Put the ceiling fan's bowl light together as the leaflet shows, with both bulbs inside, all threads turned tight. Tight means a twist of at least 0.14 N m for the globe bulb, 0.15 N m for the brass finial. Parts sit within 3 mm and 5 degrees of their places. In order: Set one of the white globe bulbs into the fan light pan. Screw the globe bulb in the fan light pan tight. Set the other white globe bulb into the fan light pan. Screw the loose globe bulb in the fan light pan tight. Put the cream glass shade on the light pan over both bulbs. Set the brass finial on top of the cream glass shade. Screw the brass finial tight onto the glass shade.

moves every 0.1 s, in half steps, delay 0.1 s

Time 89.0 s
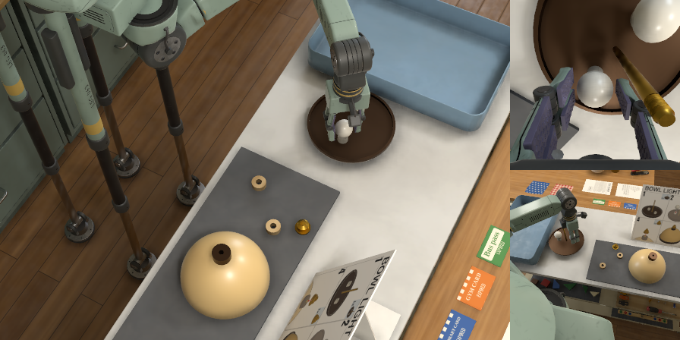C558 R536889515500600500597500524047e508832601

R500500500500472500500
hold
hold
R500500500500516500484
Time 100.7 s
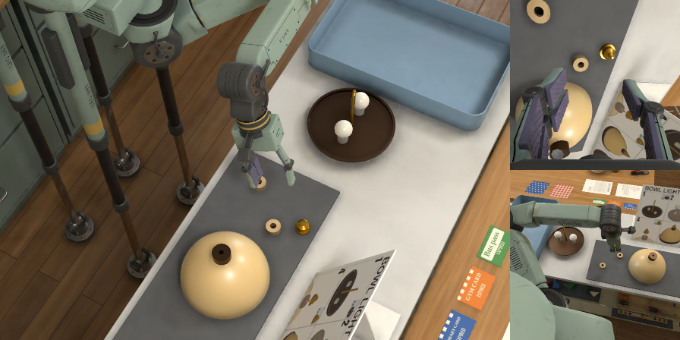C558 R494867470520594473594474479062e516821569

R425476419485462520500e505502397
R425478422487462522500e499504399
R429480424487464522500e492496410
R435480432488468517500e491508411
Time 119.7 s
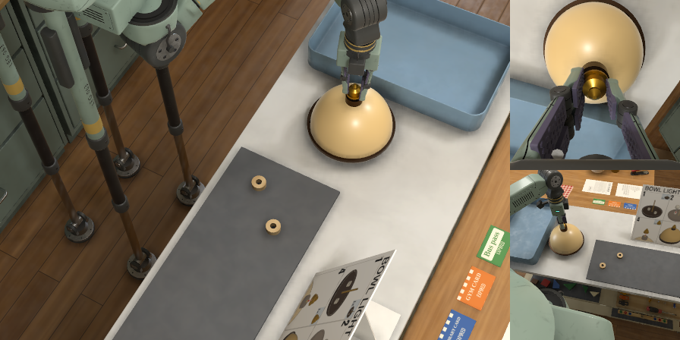C558 R541865525499600500402499519024e500817604

hold
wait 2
R500496500500512500500
R500496500500530500500
R500496500500562500500
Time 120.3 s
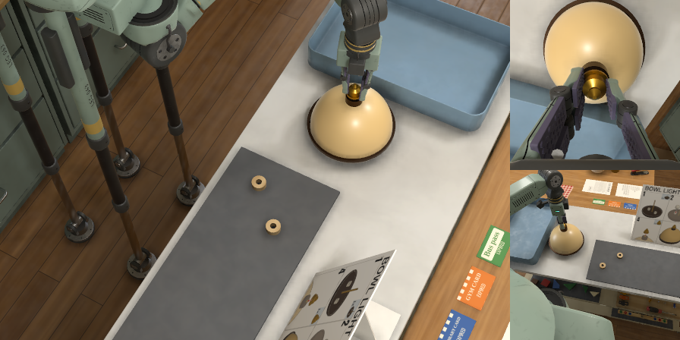C558 R541865525499600500402499521024e500818604

R501496502499592498500
R500496500499608498500
R500496500500608500500
R500496500500610500500e506514501
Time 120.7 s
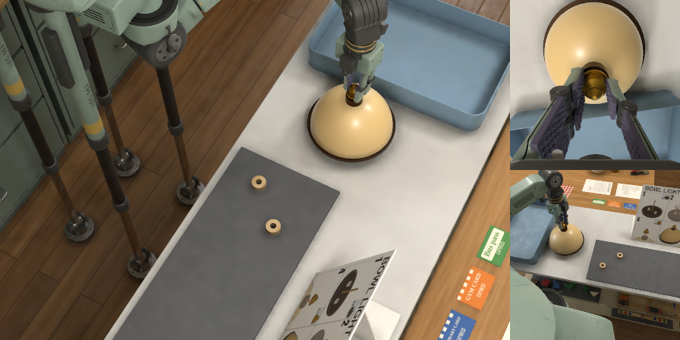C558 R541865525500600501430499572024e503823604

R498496501500610500500
R498496501498610501500e498498501
R498496501498612501500e497496503
R500496503498610501500e498500501
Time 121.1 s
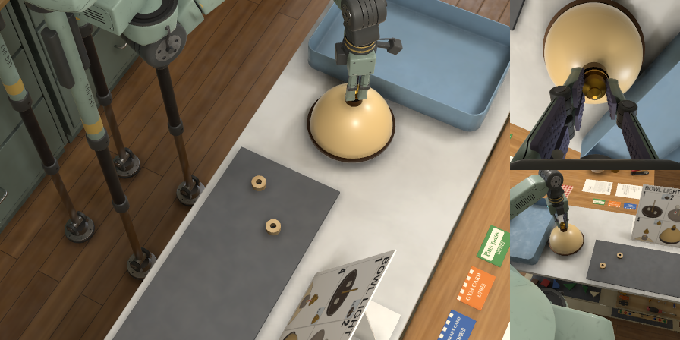C558 R541865525500600501502499600024e504826604

R501496502498612501500e498498501
R501496502498610501500
R501498502500610500500e497494500
R500498500500612500500
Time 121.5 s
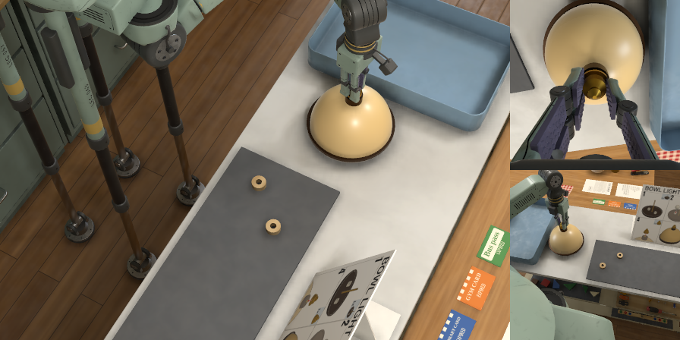C558 R541865525500600501565499576024e504826604

R501496502500606500500e499496498
R502496499500580503500e496486498
R503496500500556503500
R500498500500540500500
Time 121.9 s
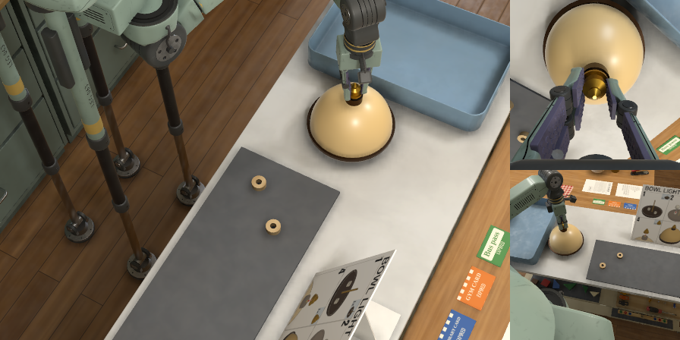C558 R541865525500600501600499504024e503825604

R500498500500536500500
R502498499501536502500
R502496499501540502500e503500497
R502498499500566503500e496486498
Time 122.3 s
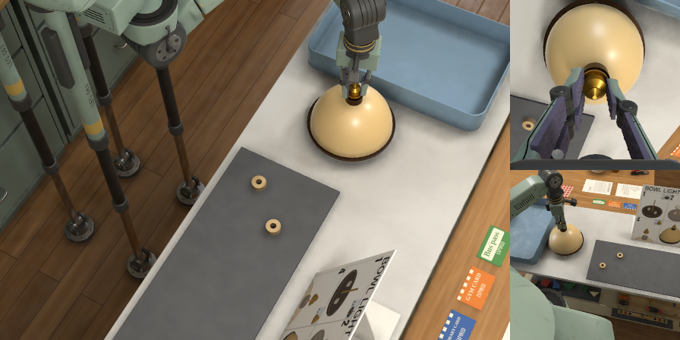C558 R541865525501600501597500476024e504827604

R500498500500588503500
R500498500501578502500
R500498497500554500500e500494497
R500498497500540500500e493474498
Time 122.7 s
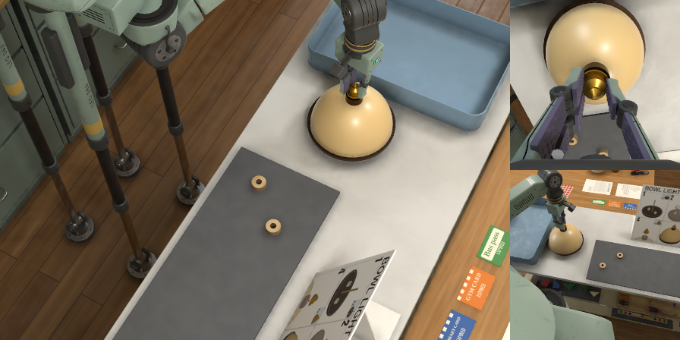C558 R541865525500600500573500431024e504827604

R500498497501538502500
R499498498501536502500
R499498498501542502500
R499498498501566502500e500496497
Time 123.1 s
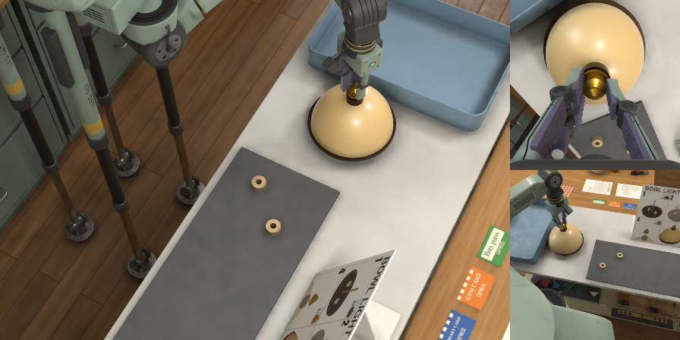C558 R541865525500600500551500414024e504825604

R499498498501588502500e499490496
R499498498501578502500
R500498497502556499500
R500498497502540499500
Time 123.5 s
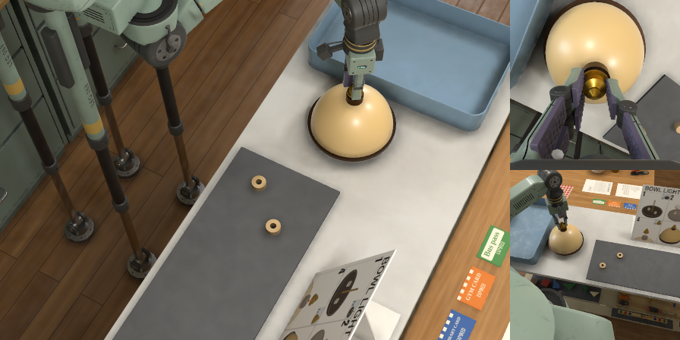C558 R541865525500600500502500400024e504826604

R499498498500536500500e497490497
R499498498501536502500e490472498
R497498497503542500500
R497498497502566499500
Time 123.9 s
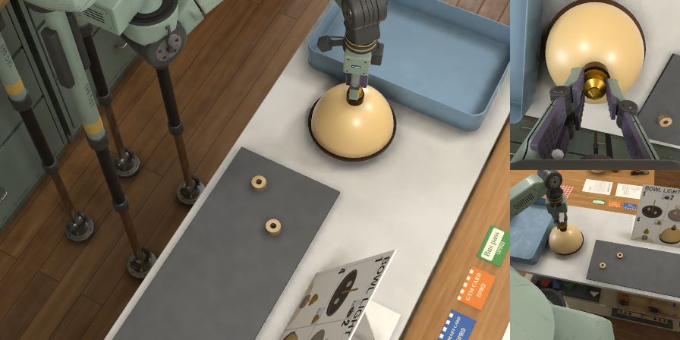C558 R541865525500600500477500403024e503825604

R499498498500586500500
R499498498500568500500
R497498500500534500510
R497498497502502499500
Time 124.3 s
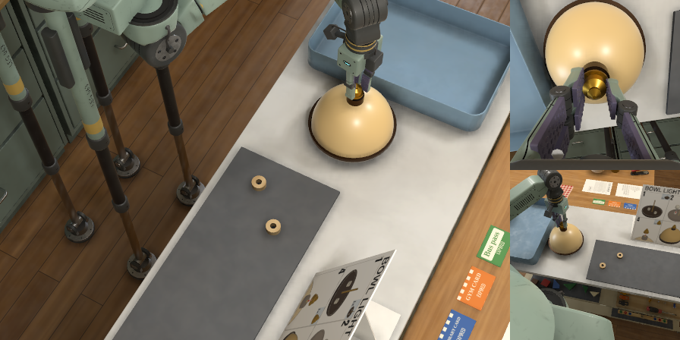C558 R541866525500600500432500427024e505829604

R497498500502476499500
R500500500500438500500
R500500500500404500500
R500500500500386500500e482456500
